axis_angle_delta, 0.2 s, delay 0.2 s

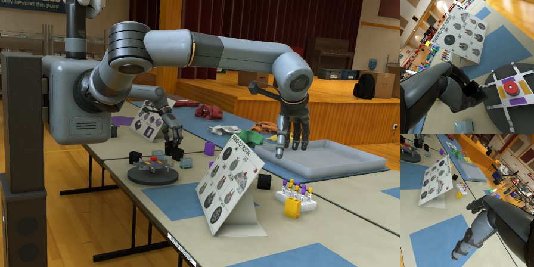R 440 -558 1182, -1 0 -100, 84 54 -1, 96, tips 17 -13 122, 29 106 123, 6 107 125, -18 107 121. L 569 317 964, 8 3 -100, -32 95 0, 29, tips 16 -24 123, 26 -70 125, 6 -70 124, -13 -42 57. Base. Camera -249 -1249 1425, 51 83 -23, 86 -51 8

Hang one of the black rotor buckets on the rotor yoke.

right position: 0.0 0.0 0.0; rotation: -0.90 -0.42 -0.10 0.1; thumb: 0.0 0.0 0.0
left position: -7.8 5.5 -0.2; rotation: 0.01 -0.10 -0.99 17.4; gripper: 1.5; thumb: 0.5 -3.9 -1.6; index: -0.2 2.2 -0.7; middle: 0.0 2.1 -0.8; ring: 0.0 0.0 0.0
base: 0.0 0.0 0.0
